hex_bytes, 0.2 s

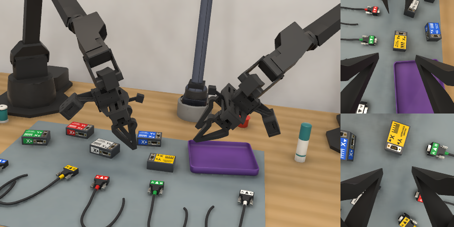R -61 455 889, 34 94 2, 20 -6 -98, 47. L 90 419 877, -62 78 10, 11 -3 99, 59. Camera 522, 2 40 92, 100 -6 0

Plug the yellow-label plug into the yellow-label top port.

6368446FB95D7B84CD4AB8898048DA7FB7F97F01AB
